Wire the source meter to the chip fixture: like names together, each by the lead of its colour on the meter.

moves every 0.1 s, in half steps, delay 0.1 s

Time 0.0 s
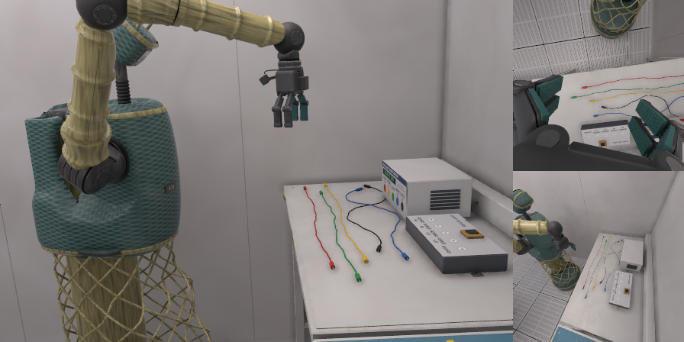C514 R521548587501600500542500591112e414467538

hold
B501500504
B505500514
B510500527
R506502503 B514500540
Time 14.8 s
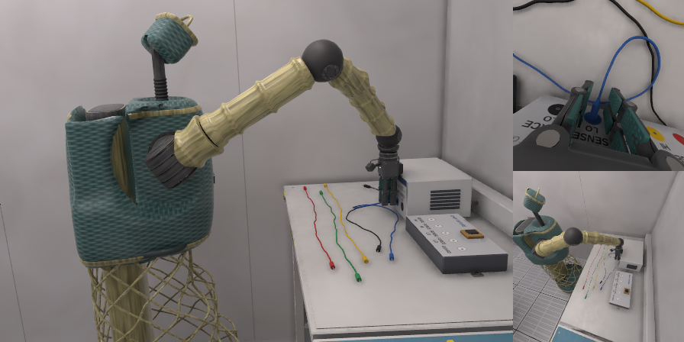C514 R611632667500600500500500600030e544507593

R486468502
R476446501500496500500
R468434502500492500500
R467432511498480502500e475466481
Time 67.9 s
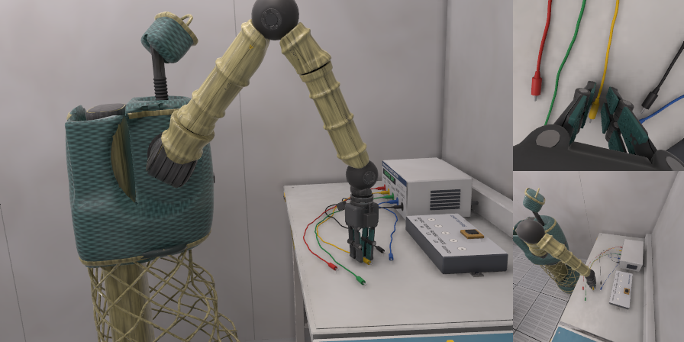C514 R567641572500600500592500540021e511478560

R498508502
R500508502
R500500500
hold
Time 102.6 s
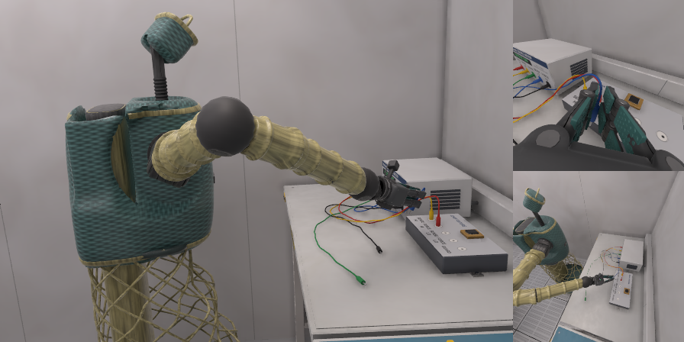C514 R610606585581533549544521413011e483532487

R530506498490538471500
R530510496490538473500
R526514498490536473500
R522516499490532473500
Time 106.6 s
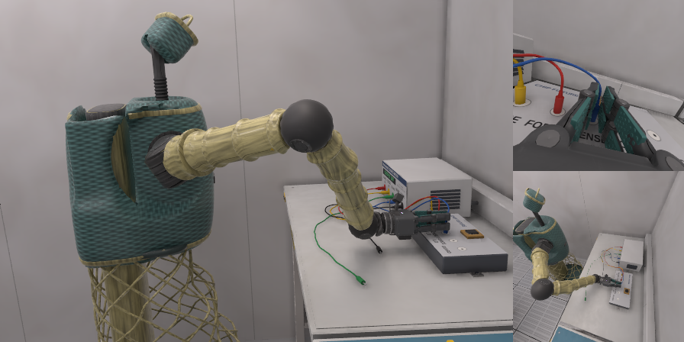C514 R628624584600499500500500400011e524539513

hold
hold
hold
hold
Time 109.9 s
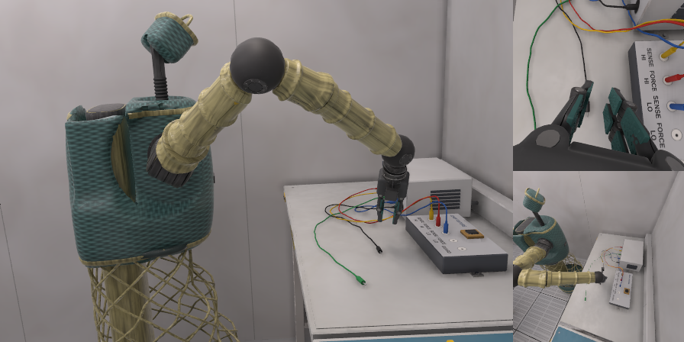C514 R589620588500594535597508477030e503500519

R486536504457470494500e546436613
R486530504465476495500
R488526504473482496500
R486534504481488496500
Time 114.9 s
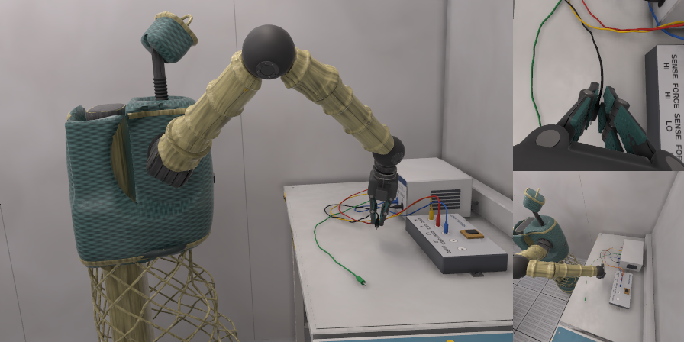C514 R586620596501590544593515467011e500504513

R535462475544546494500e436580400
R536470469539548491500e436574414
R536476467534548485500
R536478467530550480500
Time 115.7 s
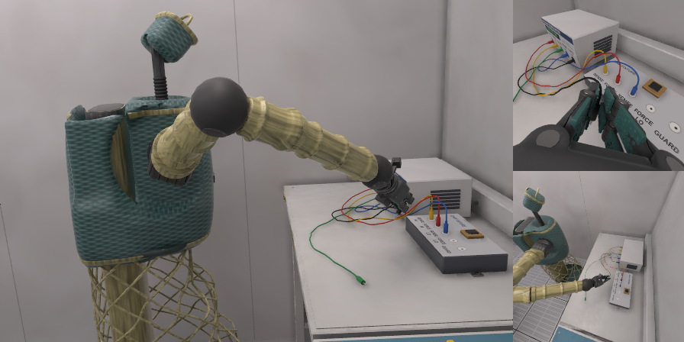C514 R601608583555555563560525424011e478524488

R528486472502542467500
R530490472499540466500e523482519
R532494471497540466500e537490521
R535500475495538466500e552504523
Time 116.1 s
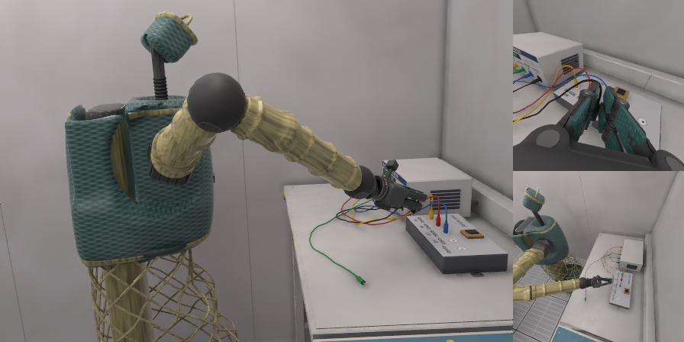C514 R608605576583536542539517409011e479521489

R537504477491536467500
R536512481489534467500e580512538
R534516485492532471500e589508548
R533520491493528475500e587516549
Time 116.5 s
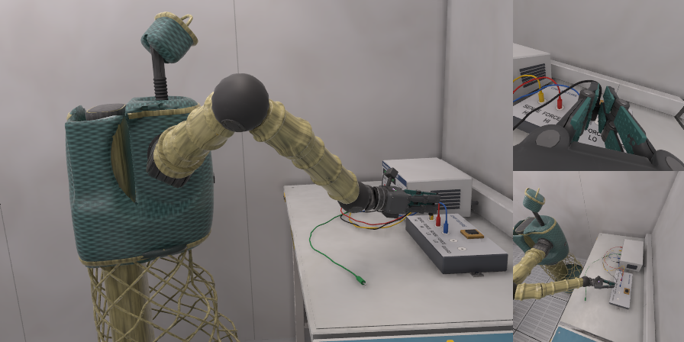C514 R615606571597515516516506401011e492523495

R532524496493522479500e581524546
R532536500494514487500
R537542503
R533538504
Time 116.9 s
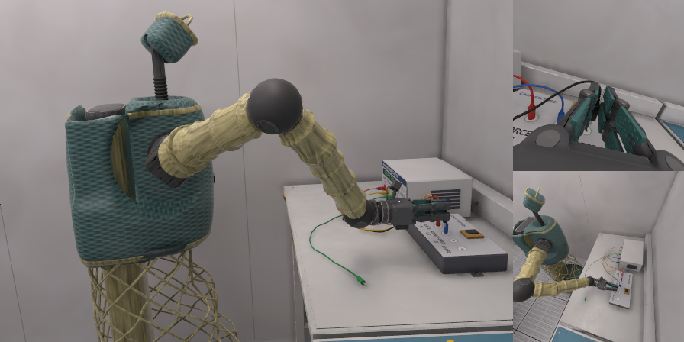C514 R623612569600501499499500400011e508527504

R522526501500500500500
R510512503
hold
hold
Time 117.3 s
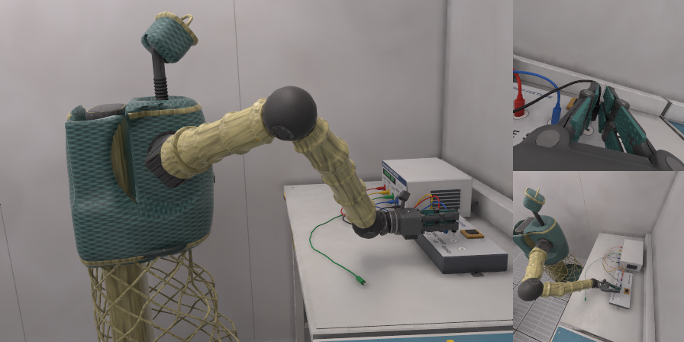C514 R628618569600500499499500400011e515531508

hold
hold
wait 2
R498500500
R500504500
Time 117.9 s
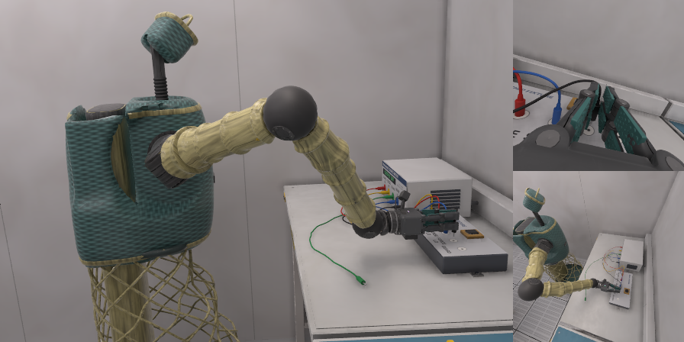C514 R628618569600500499499500400011e515531508

R500508502
R500510502
R500510502
R498510500
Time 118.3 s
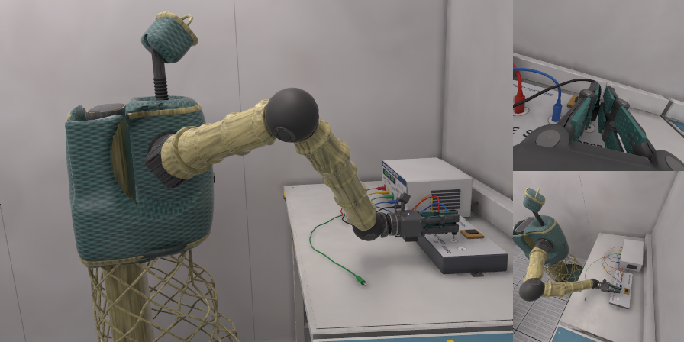C514 R628621569600500499499500400011e516533508

R498510500
R500508502
R500510502
R500512500
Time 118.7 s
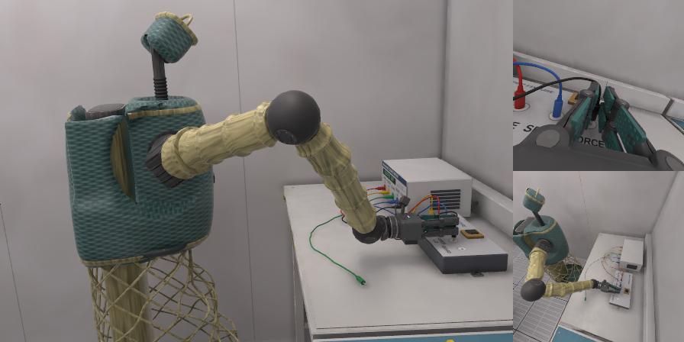C514 R628622569600500499499500400011e517534508

R500514500
R500516500
R500514500
R500518500
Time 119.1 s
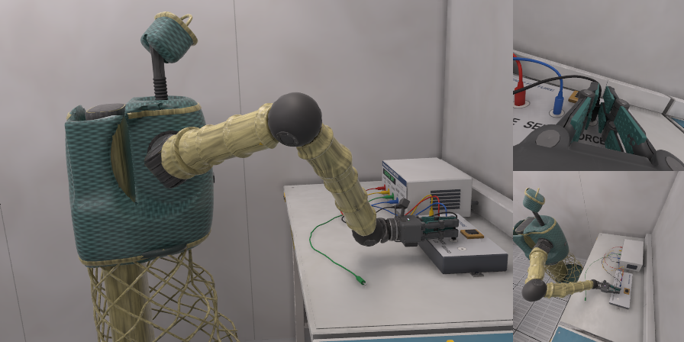C514 R628624569600499499499500400011e518535509

R500522500
R500524500e509504507
R502502500500500502500e498498498
hold
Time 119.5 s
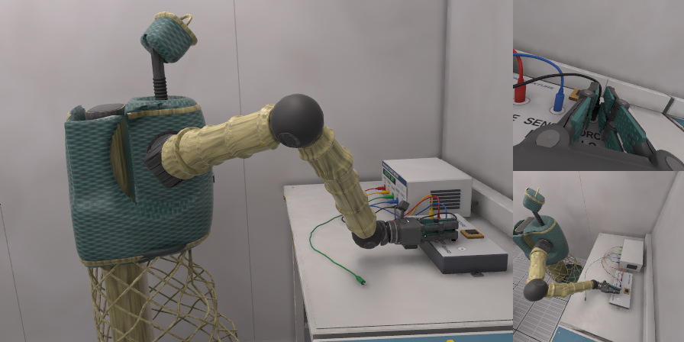C514 R628625569600498499499500400012e519536509

hold
hold
hold
hold
R498498500500500500500
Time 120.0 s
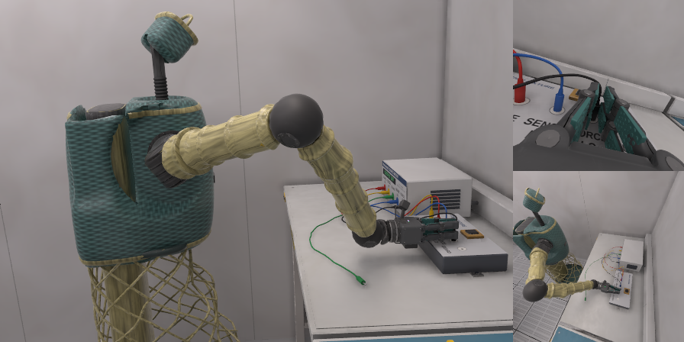C514 R628625569600500499499500400011e518536509

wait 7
R498498500500500500518
hold
hold
R500500502
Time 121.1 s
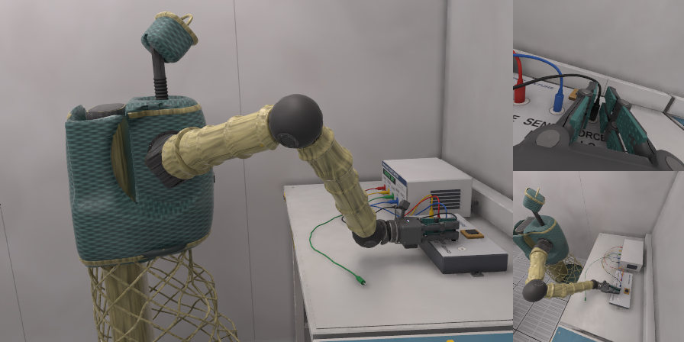C514 R628625569600500499499500400029e518536508

hold
hold
hold
R484494502
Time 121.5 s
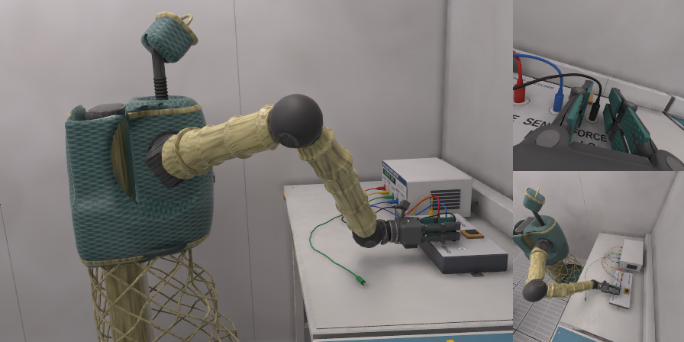C514 R628625569600500499499500400030e518536509

R466488501
R452482501500498502500
R448478501499496506500
R456480502496492515500e450466474
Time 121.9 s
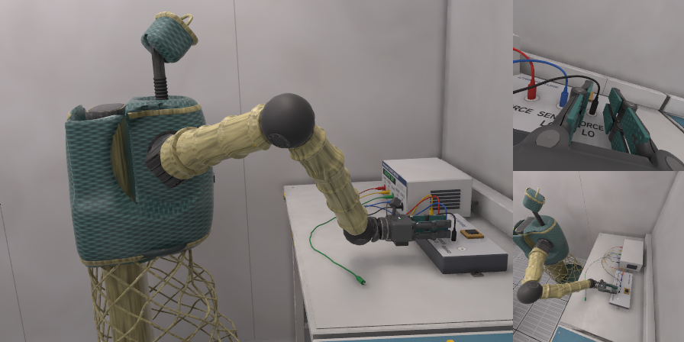C514 R620622569600501500500500400030e513535505

R466484503495486523500e442452476
R470486502494482531500e424462464
R470486502493480537500e413472455
R470484502493478537500e421466468
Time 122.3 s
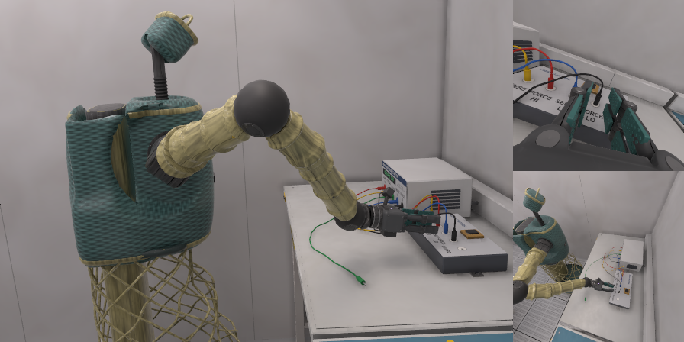C514 R613619569597521510511497401030e500527498

R473482506493476537500e441432500
R475480505493474537500e460398534
R474474504491474540500e474378560
R472472502490474542500
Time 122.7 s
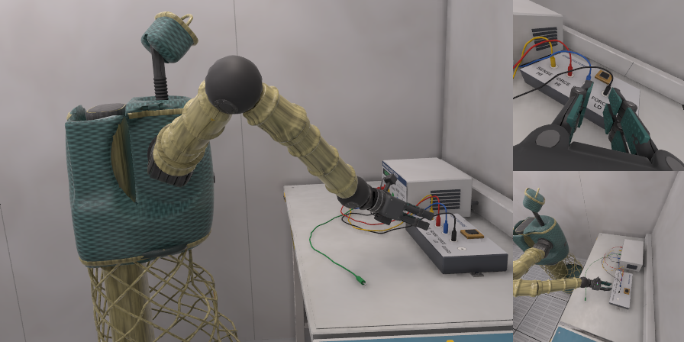C514 R607616570584547526530498405030e486514497

R474472500488474542500
R473476496487472540500
R469480494485470540500
R462484491485468540500
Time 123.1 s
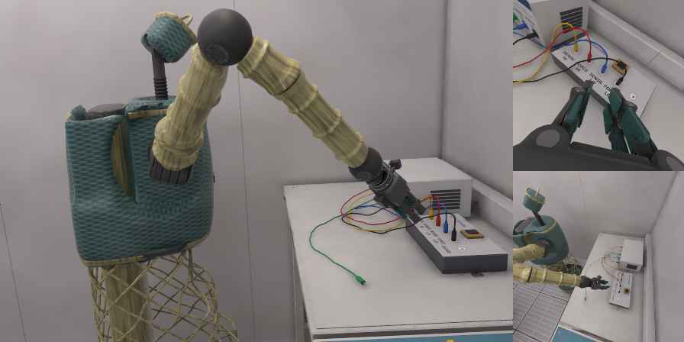C514 R600610569560572536550502413030e483491512

R460488487483464541500
R455494480481460539500
R450502474479454537500e526480543
R448510471479450535500e531492532
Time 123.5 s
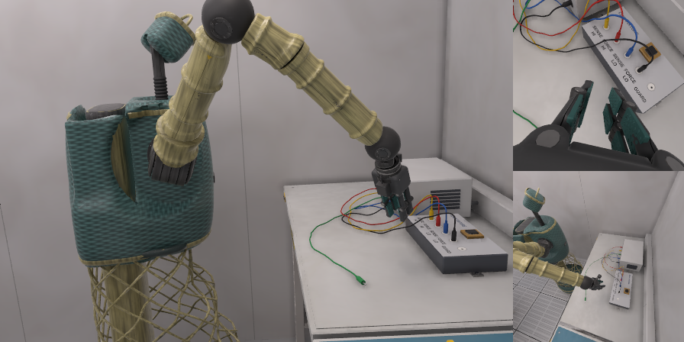C514 R590608565526589537570509430030e484479526

R447516467478448529500e533496532
R445520463477444523500e528496530
R441522464476442517500e520494528
R440526462475442509500e511492523
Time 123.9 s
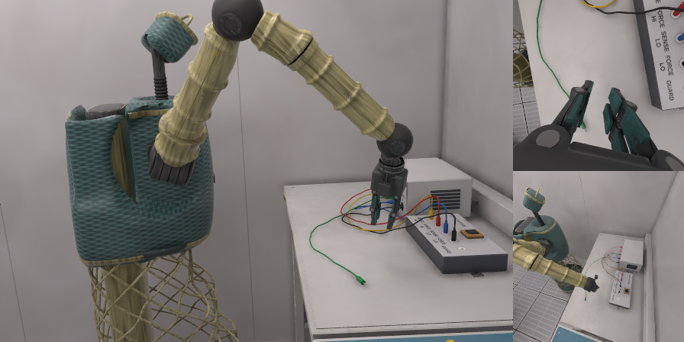C514 R578611558494596526590516460030e489478532

R444534461476442501500e504490518
R449542465479442495500e500492512
R456548470484444488500
R464550475490450483500
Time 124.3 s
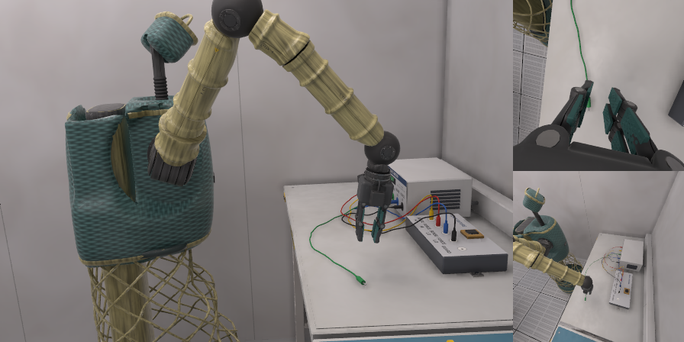C514 R566619550488599506599512500030e489476534

R473546481494458483500
R480544487496470486500e498508488
R481550491499484490500e511514488
R481550491499492494500e519514493
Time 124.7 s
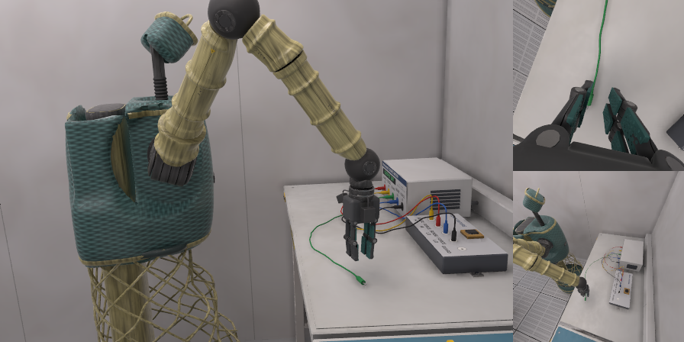C514 R560629546499600500596501527030e487477532

R487540492
R491524495
hold
R498500500
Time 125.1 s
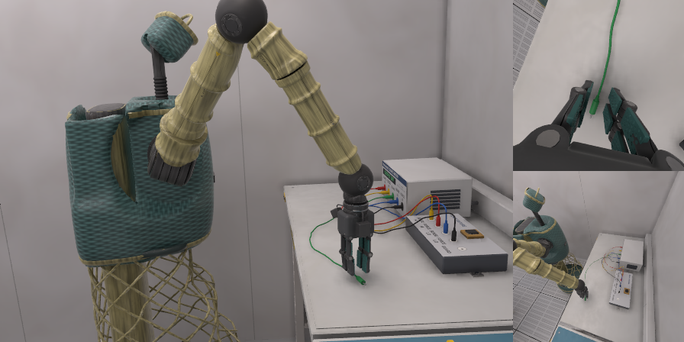C514 R557637544500600500596500529030e491479531

hold
hold
hold
R500500502500500500491
R500504500
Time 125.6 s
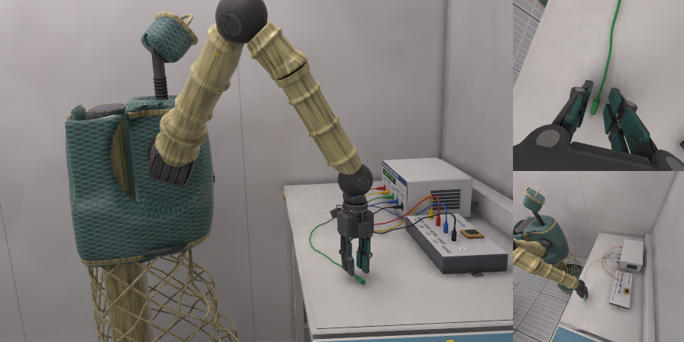C514 R557637544500600500596500529029e491479531

R502506498500502500500
R502508498
R502508498
R500508498
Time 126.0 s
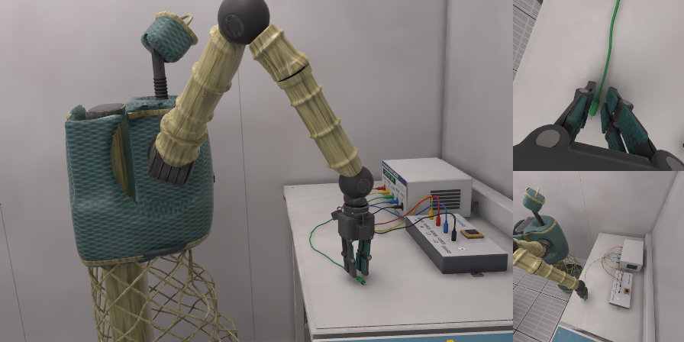C514 R558639543500600500596500528021e493480531

R500508500500502500500
R500508500
R500508500
R500508502
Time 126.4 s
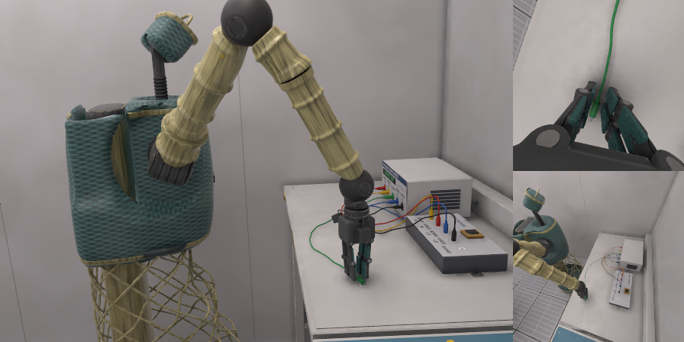C514 R558641543500600500596500527021e494481531

R500508502
R500508500
R500508500
R500508500
